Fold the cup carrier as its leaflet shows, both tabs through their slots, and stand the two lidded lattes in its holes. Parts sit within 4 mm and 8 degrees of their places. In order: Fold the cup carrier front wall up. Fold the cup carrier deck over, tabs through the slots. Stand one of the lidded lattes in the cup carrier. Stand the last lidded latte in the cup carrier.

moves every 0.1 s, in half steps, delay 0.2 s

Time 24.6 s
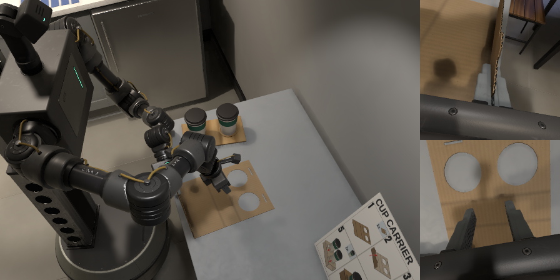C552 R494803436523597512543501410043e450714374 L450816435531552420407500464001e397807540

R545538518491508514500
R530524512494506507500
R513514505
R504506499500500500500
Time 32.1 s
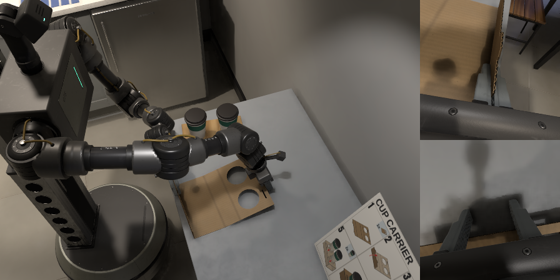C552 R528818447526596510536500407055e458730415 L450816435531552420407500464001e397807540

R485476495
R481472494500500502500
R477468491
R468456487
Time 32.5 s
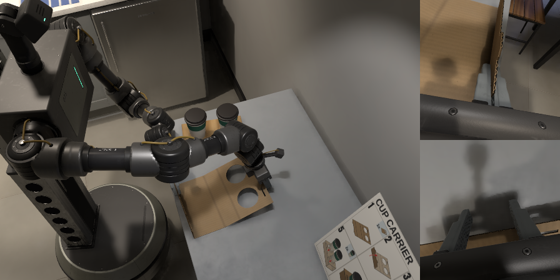C552 R526812447527596510536500407055e458726410 L450816435531552420407500464001e397807540

R457444483
R445442478502500500500e489452424
R437446477502500498500e483454417
R434454474503500496500e480460420
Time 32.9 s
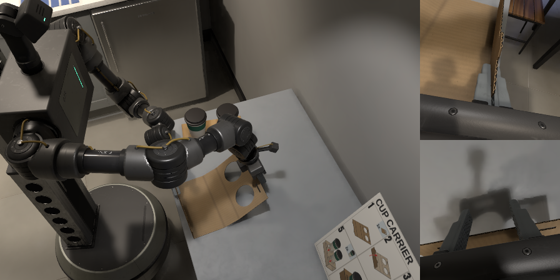C552 R522803445527596509535499406055e458718401 L450816435531552420407500464001e397807540

R437464477503500496500e480474430
R453474480502500498500
R470490488
R500506498
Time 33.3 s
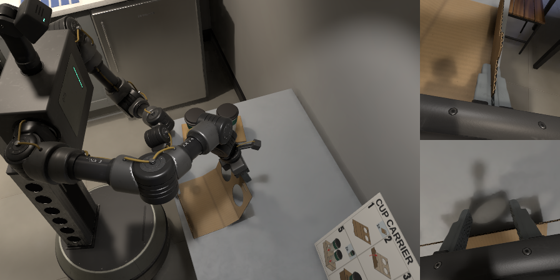C552 R507791440531595511535499406055e454710386 L450816435531552420407500464001e397807540

R527522510499498504500
R553540519498500508500
R568550526498500508500
R570558527
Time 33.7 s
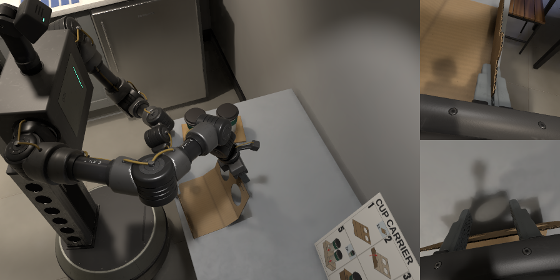C552 R509793440529595511536500407055e453710384 L450816435531552420407500464001e397807540

R566560526500500502500
R551548519
R538534514
R521518506
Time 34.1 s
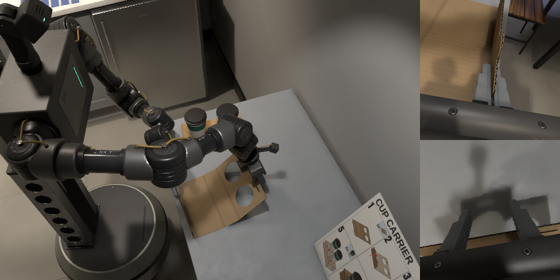C552 R523804446525596510536501407055e458718402 L450816435531552420407500464001e397807540

hold
hold
hold
R485500493
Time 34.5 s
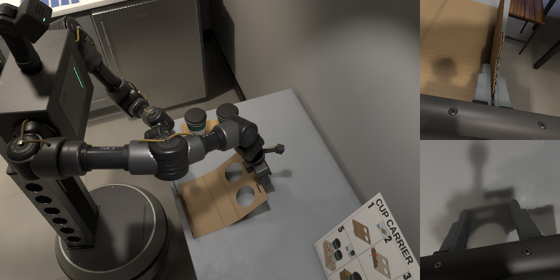C552 R526807447525596510536500407055e458722410 L450816435531552420407500464001e397807540

R468496485500500498500
R450476477501500494500
R434458472504500493500
R421470467504500491500
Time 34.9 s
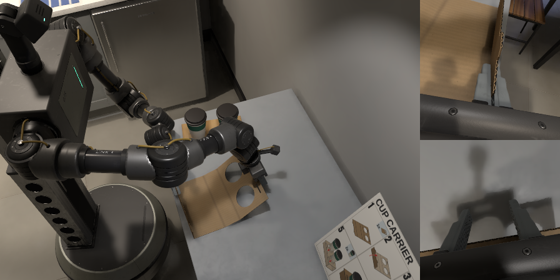C552 R522806445527596510536500407055e458721404 L450816435531552420407500464001e397807540

R415492466504500491500e472492400
R413506466506500489500e468500408 Le496502497
R411508465507500487500e467504413
R412516463504500489500
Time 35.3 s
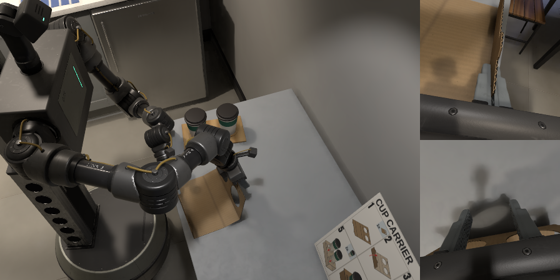C552 R505800439535593513536499407055e453717382 L450816435531552420407500464001e397807540

R414520464504500491500
R423524470504500493500
R432524474504500493500
R443520478507498485500
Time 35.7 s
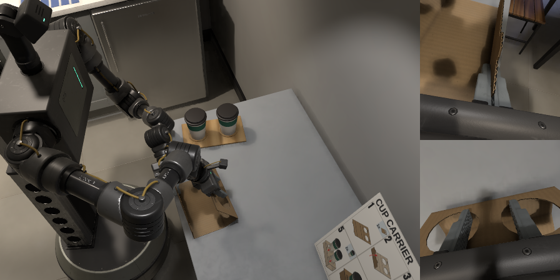C552 R487803432543589516535500406055e446718366 L450816435531552420407500464001e396807540

R453516480509498475500
R464510484512500470500
R473504490515500468500
R483500494513500468500
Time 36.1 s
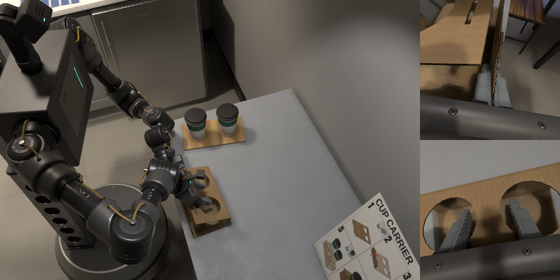C552 R475806428554581521536500407055e439726355 L450816435531552420407500464001e396807540

R491496494510500471500
R497498493506500483500
R501498494
hold
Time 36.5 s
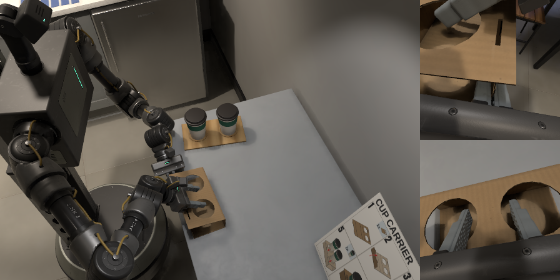C552 R471806426569567526535500406055e424741342 L450816435531552420407500464001e396807540

hold
hold
R504504499
R502506500
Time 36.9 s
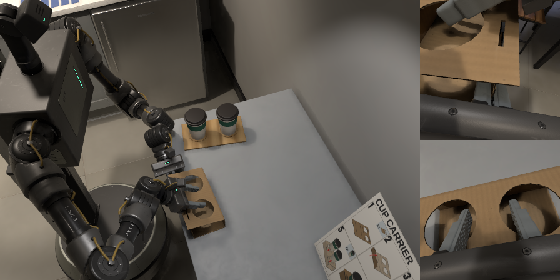C552 R471806426570566527536500407055e420743340 L450816435531552420407500464001e396807540

R502508500
R500508500
R500506498
R498504498
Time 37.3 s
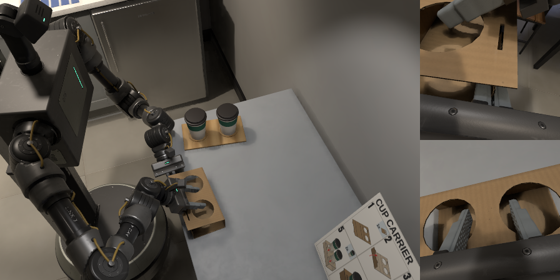C552 R471807426570566527536500407055e420744340 L450816435531552420407500464001e396807540

R496504497
R496504497
hold
hold
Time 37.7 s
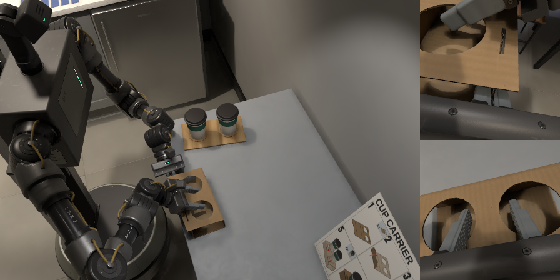C552 R471807426570566527536500407055e419745339 L450816435531552420407500464001e396807540

R501500506504498489500
R503496507509498477500
R504494499512500470500e417604495
R507490497513500466500
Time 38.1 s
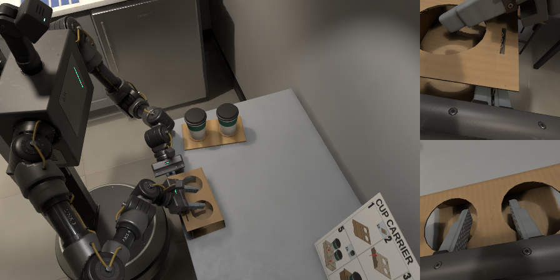C552 R471807427573562529536500407055e416748339 L450816435531552420407500464001e396807540

R507492495513502466500
R507494497513502466500
R507500497510502473500
R505504497
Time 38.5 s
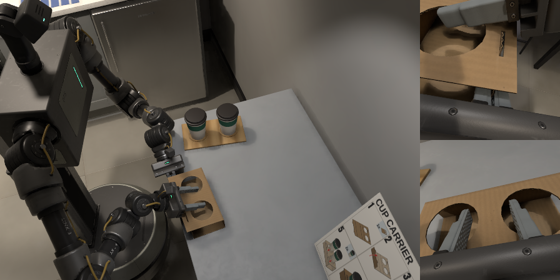C552 R471806427583544533537501407055e402766339 L450816435531552420407501464001e396807540

R502506498
hold
R500496500498500502500
R500480500497500504500
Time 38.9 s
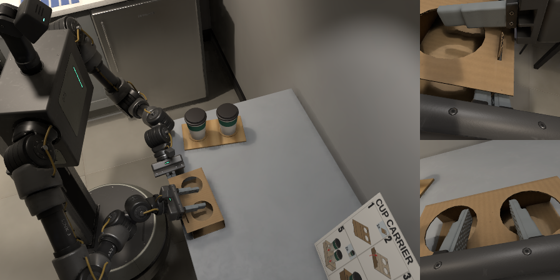C552 R472805426588533534536501407055e398772341 L450816435531552420407501464001e396807540

R498466500496500511500
R494460499491498523500
R492462500490498527500
R492470500491500523500
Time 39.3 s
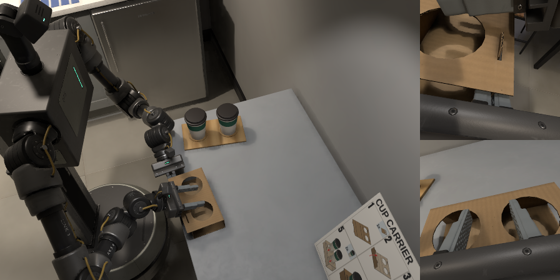C552 R471801426586539533536500407055e400770340 L450816435531552420407501464001e396807540

R493474503494498521500
R492476498494498521500 L502508502
R493480492492500519500e575374512 L502502502
R496484489492502517500e570396525 L502498502
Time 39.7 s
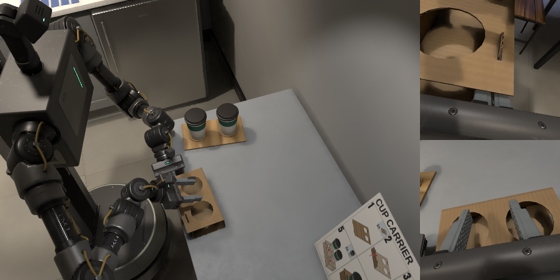C552 R470794427578553532537501407055e409752335 L450816435531552420407501464001e396807540

R498494489e543432521
Re516468510
R498504498
hold
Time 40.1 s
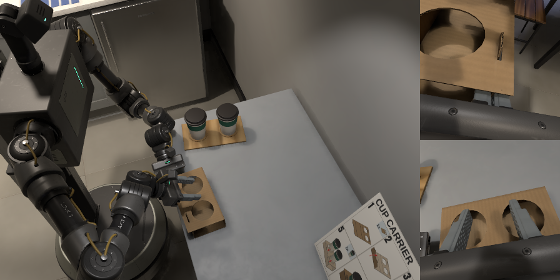C552 R469790425574561529536500407055e421732338 L451816436531552421407500464001e397807540

L500502500502500500514
hold
hold
L500500500500500502500
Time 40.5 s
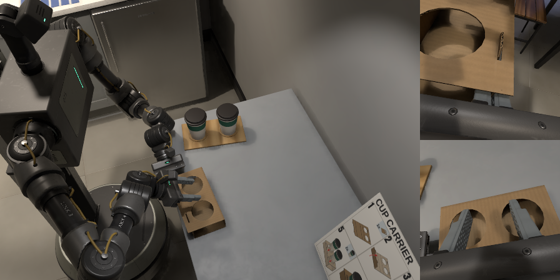C552 R469791425573561529536500407055e422730338 L450816435531553421407501464001e397807540

R499500494 L499496506
R498500481498496502500 L494490521
R496498462498490502500 L486484540
R491498443499484504500 L476478558
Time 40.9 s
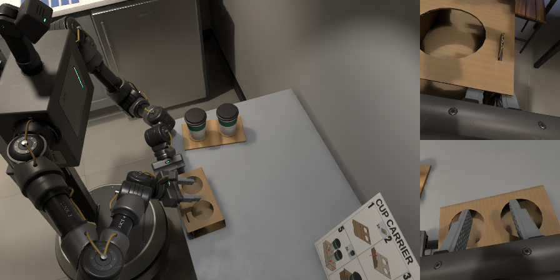C552 R469791424573562529536500407055e421730338 L450816436531553421407500463015e397807540

R483496427500480502500 L469472571498500500505
R474492419500478500500 L467468579495500497500e479502571
R462492417500478498500 L466470587491498496515e460504582
R452492418503480496500 L462476594487496495500e438506591
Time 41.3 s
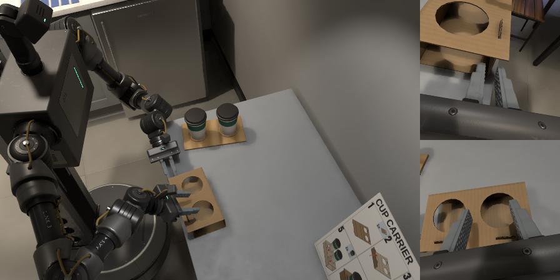C552 R466790411568563536547500412055e403730327 L445811449531552421407500463018e396807550

R446492427503482496500 L463482599485496495510e419502595
R445494440505484495500 L465490601487496495500
R452496455505488495500 L472496604487494495511
R464502468503492496500 L480498606489494496500
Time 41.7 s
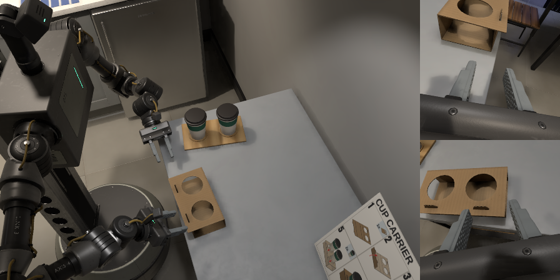C552 R456788395564561547559500419055e375724318 L438806469535544417408500461040e385808568

R477500481503496496500 L490492606491494496512
L503484605495494497500
L516476601498494498512
L529464596500494500500
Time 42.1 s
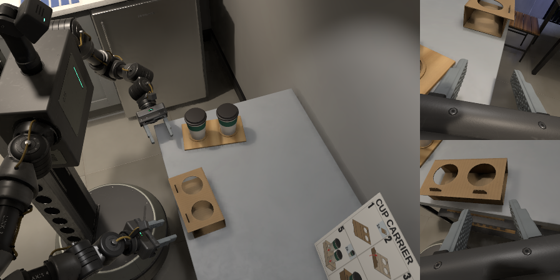C552 R449788389563558552563500423055e361721317 L434804492540537416410500457063e367803589

L541454588502494502512
L551446578505494503500
L554442564509494504512
L556444553513492507500
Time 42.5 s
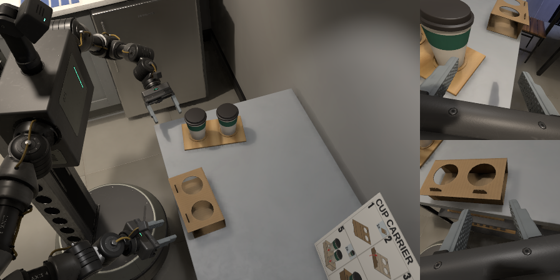C552 R449788389563558552563500423055e361721317 L441796511544538418412500453088e366790607

L551454537514492509510
L541470521516494510500
L527486510514496509500
L512496502509496504500
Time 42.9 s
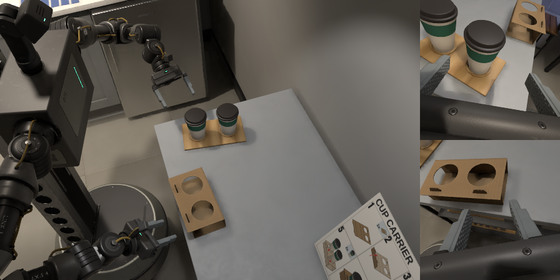C552 R449788389563558552563500423055e361721317 L452786521546548425415500448110e380777615

L502498500
hold
hold
hold
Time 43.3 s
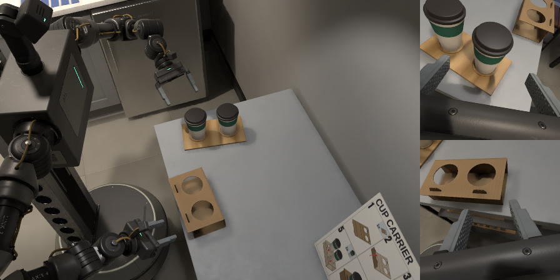C552 R449788389563558552563500423055e361721317 L454784522546553429416500446110e389773615

L508508489
L515514477
L522524462
L530530453500500500493
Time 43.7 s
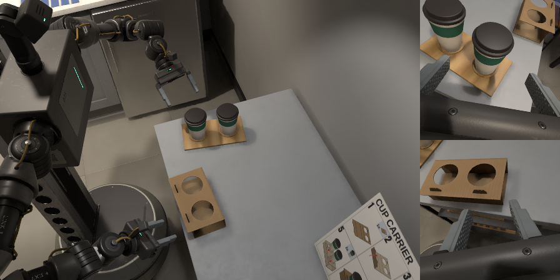C552 R449788389563558552563500423055e361721317 L455785520546553428416500446110e389773615

L533536448
L533536448500500500487
L531534451
L527532459
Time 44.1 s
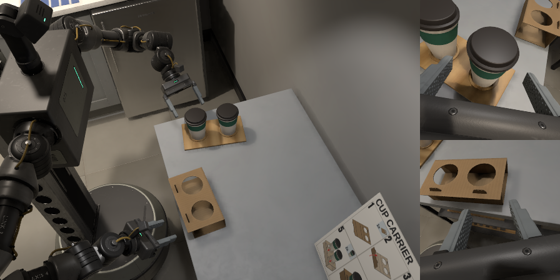C552 R449788389563558552563500423055e361721317 L461791512545553428415500447103e396781605

L521526468
L513518478
L506508489
L501502496500500500497
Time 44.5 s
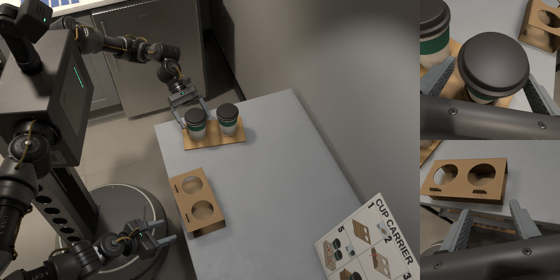C552 R449788389563558552563500423055e361721317 L466798503545553428415500447097e400787595

hold
hold
hold
hold
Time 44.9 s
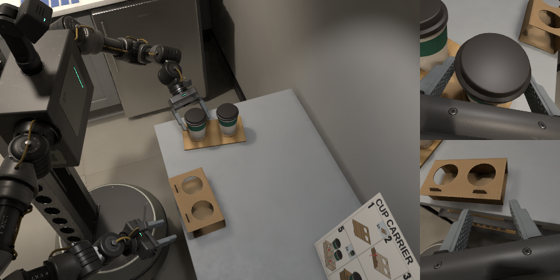C552 R449788389563558552563500423055e361721317 L467799501545553428415500447094e400788594

L500500500500500500496
hold
L500500500500500500496
hold
L500498500500500500496
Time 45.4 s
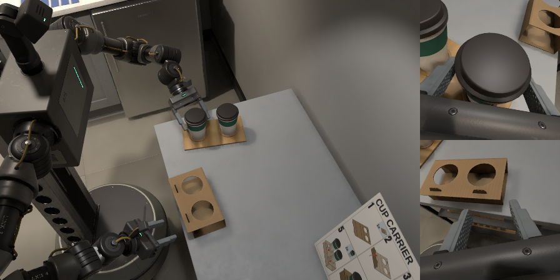C552 R449788389563558552563500423055e361721317 L467799501545553428415500447086e400788594

hold
L500500502500500500496
hold
L500500500500500500496
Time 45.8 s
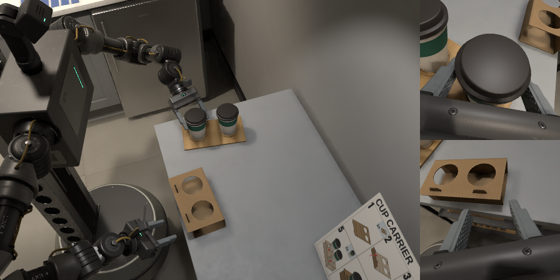C552 R449788389563558552563500423055e361721317 L467799501545553428415500447078e400788594

hold
L500500500500500500496
hold
L500494500
L500482500
L500468500
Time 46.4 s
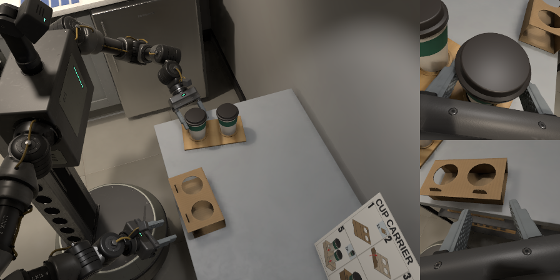C552 R449788389563558552563500423055e361721317 L467799501545553428415500447076e400788594

L500460500
L500458500
L500466500
L500480500
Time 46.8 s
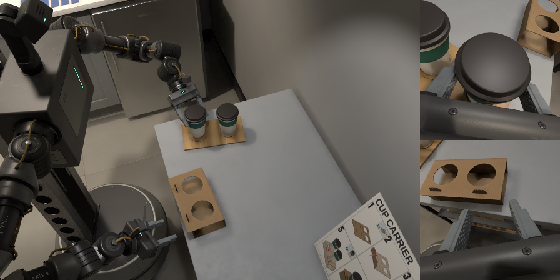C552 R449788389563558552563500423055e361721317 L467794501545553428415500447076e404785595

L500490502
hold
hold
hold
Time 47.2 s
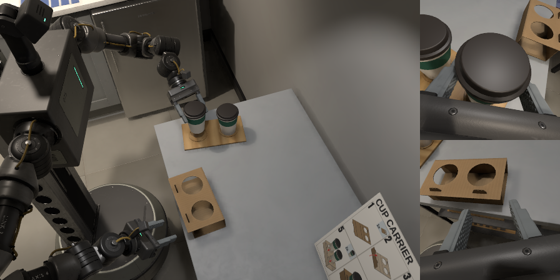C552 R449788389563558552563500423055e361721317 L467789501545553428415500447076e407782595

L505490485
L509482465
L512470441500498500500
L514466425500496500500
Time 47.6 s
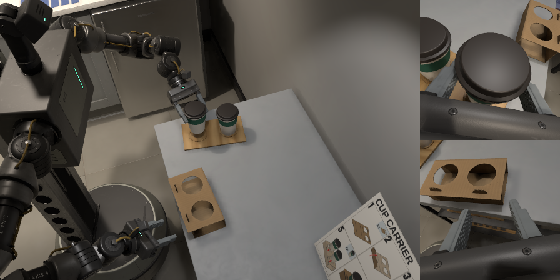C552 R449788389563558551563500423055e361721317 L468788499545553428415500447076e408782595

L511462410
L506464403e573472423
L505466399500498500500e570466419
L505470397e560472410
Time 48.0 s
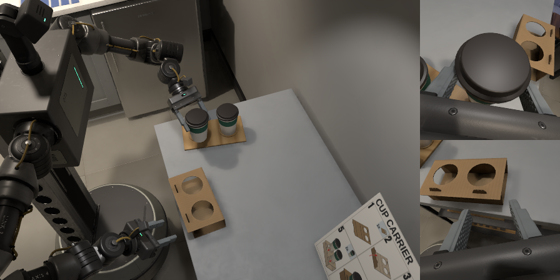C552 R449789389563558551563500422055e361721317 L471781483546553429416500445076e421779582

L504474395500498500500e549480402
L506476395
L506480395498498498500
L505484397
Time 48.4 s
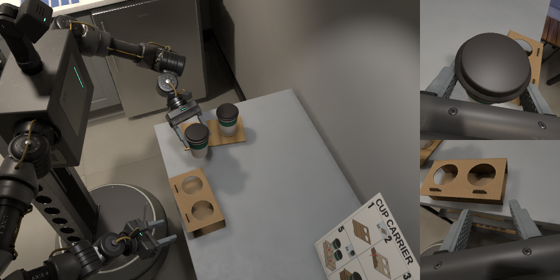C552 R449789389563558551563500422055e361720317 L472775460547553430417500444076e434773563

L506490395500498500500
L508494395
L508500395498498500500
L507508399498498500500
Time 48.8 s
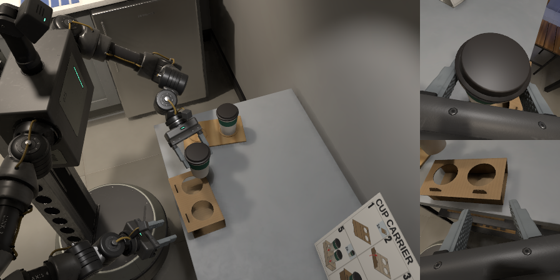C552 R449788389563558551563500423055e361720317 L473773438548553431418500443076e439770542

L504518413498498500500
L502526431
L502528453498498500500
L502524472
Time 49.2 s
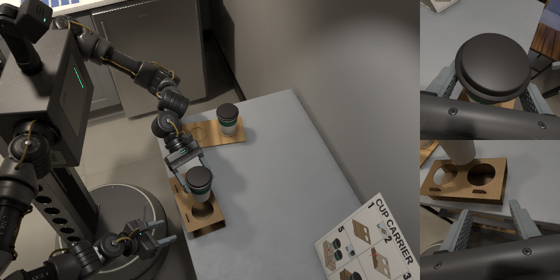C552 R449789389563558552563500422055e361720317 L475776417549553431418500442076e438768525

L500514488
hold
hold
hold
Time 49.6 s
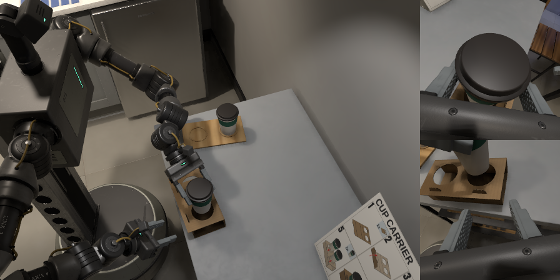C552 R449789389563558552563500423055e361720317 L475780412549553431419500442076e437769521

hold
L498516502
L498536502e491520506
L498556502e485528511
L500566502500500498500
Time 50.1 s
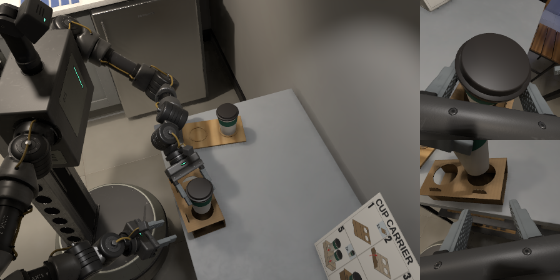C552 R449789389563558552563500423055e361720317 L475781412549553431419500442076e436769521

L500566502
L500556502
L498538502
L498526502500500500510
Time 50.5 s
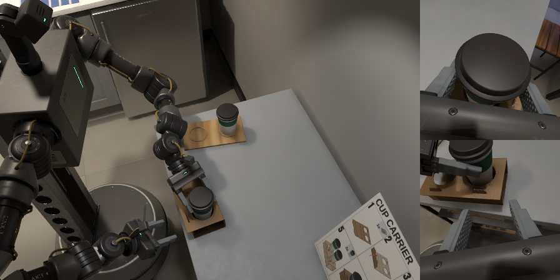C552 R449788389563558552563500423055e361721317 L475795412550553431419500442076e434774524

hold
L500504502
hold
hold
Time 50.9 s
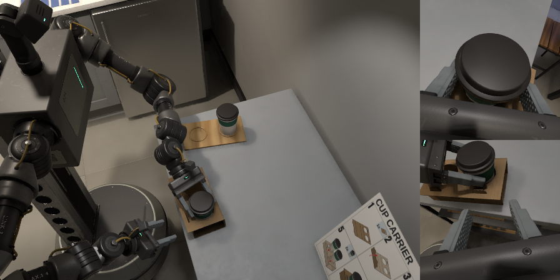C552 R449788389563558552563500423055e361721317 L475800412550553431419500442076e433776525

hold
hold
hold
L491492512
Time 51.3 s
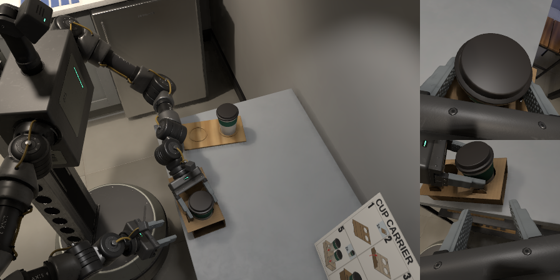C552 R449789389563558552563500423055e361721317 L475801412550553431419500442086e433776525

L481482525
L474472535
L469466542500500500507
L467462552e494514538
